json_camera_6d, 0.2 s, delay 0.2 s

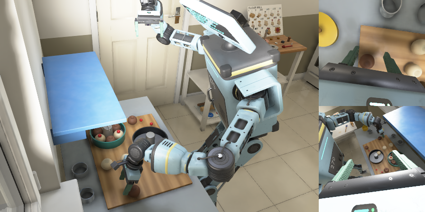R -48 -354 1347, 6 95 -31, -99 2 -15, 110. L -149 333 1158, -35 80 49, -28 -59 76, 70. Base. Camera 1052, 6 -80 -60
{"right": {"position": [-0.048, -0.354, 1.347], "rotation": [0.135, -0.311, -0.941, -0.989, 0.018, -0.148], "gripper": 0.110}, "left": {"position": [-0.149, 0.333, 1.158], "rotation": [-0.892, -0.133, -0.432, -0.281, -0.586, 0.760], "gripper": 0.070}, "base": [0.000, 0.000, 0.000]}

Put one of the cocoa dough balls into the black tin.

{"right": {"position": [-0.047, -0.354, 1.346], "rotation": [0.135, -0.311, -0.941, -0.989, 0.018, -0.148], "gripper": 0.110}, "left": {"position": [-0.097, 0.332, 1.166], "rotation": [-0.920, -0.200, -0.338, -0.156, -0.605, 0.781], "gripper": 0.070}, "base": [0.000, 0.000, 0.000]}
